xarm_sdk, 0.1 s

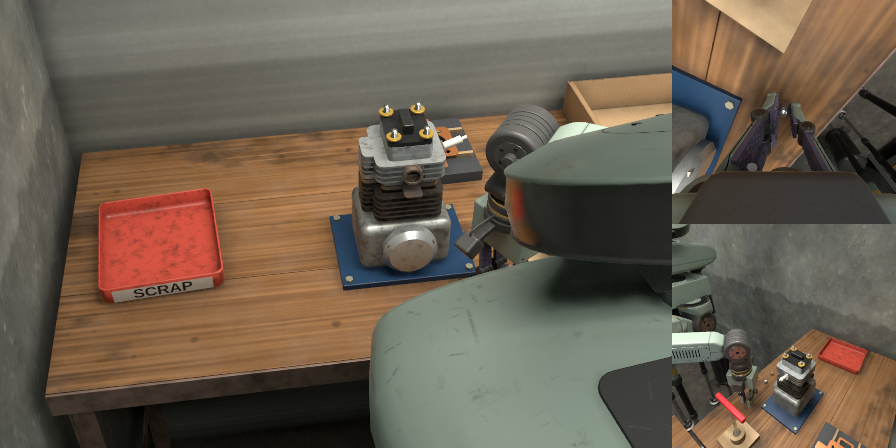R 577 -118 22, 0 0 -100, -93 -36 0, 14. Base. Camera -133 288 846, 73 -19 -66, -26 -97 -2
arm.set_servo_cartesian([577.3, -117.7, 21.6, -180.0, 0.0, -68.8])
arm.set_gripper_position(101)
base.move(0.0, 0.0, 0.0)

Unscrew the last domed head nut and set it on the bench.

arm.set_servo_cartesian([577.4, -117.6, 21.1, -180.0, 0.0, -68.7])
arm.set_gripper_position(186)
